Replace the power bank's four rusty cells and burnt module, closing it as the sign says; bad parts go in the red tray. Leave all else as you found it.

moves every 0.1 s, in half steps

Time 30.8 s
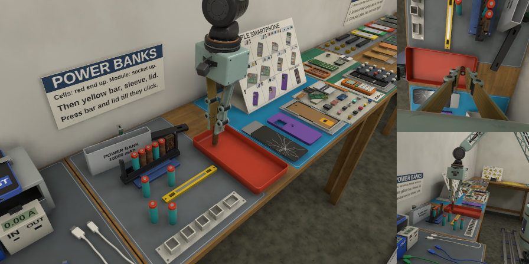C538 R518626424500600500434500575016e589455386

R500510500
hold
hold
R500502500500500500519
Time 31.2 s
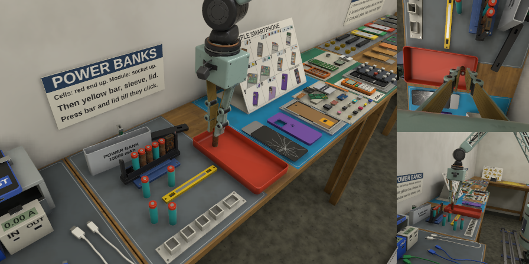C538 R518627424500600500434500575016e589456386

hold
hold
hold
hold
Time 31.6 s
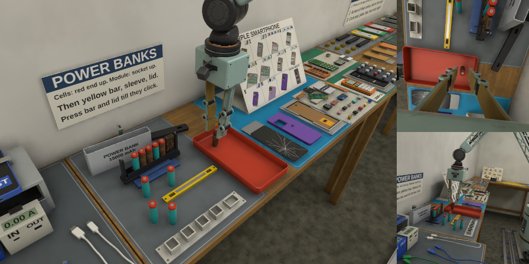C538 R518627424500600500434500575035e588456386

hold
R497490497
R492472492
R477460476
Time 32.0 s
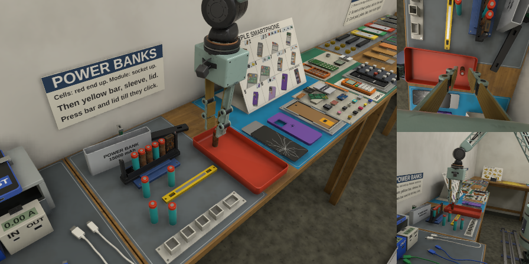C538 R517624424500600500434500575035e589455385

R458462454
R442474438
R432486429
R430496426
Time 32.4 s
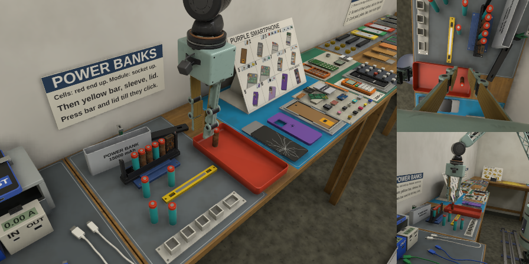C538 R505618411500600501434500575035e586454377

R430502426
R432502427
R430502426
R431502424
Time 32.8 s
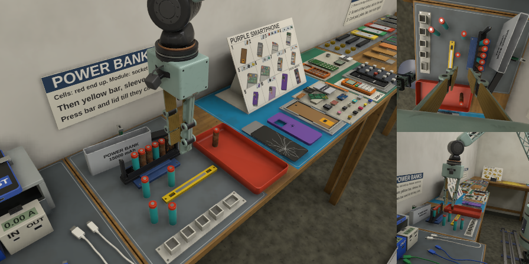C538 R490618395501600501434500575035e577459368

R430502426
R434504429
R438508435
R449512448
